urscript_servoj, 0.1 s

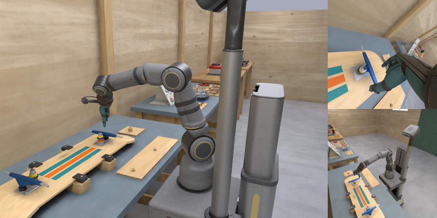R joints -37 12 -37 97 -30 59 77, 505 -54 171, 0 0 -100, 47 -88 0, 40, tips 12 3 105, 13 75 105, 5 37 62. Torso joints 444. Base. Camera -159 841 559, 37 -88 -29, -92 -39 1
servoj([-0.6529, 0.2110, -0.6406, 1.6942, -0.5301, 1.0375, 1.3436])
rq_move(127)
set_thumb([0.012, 0.003, 0.105])
set_index([0.013, 0.075, 0.105])
set_middle([0.005, 0.037, 0.062])
set_torso([0.444])
set_base([0.000, 0.000, 0.0000])

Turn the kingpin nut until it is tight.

servoj([-0.6952, -0.0053, -0.6231, 1.8343, -0.6346, 1.0074, 1.2354])
rq_move(126)
set_thumb([0.013, 0.003, 0.105])
set_index([0.013, 0.076, 0.105])
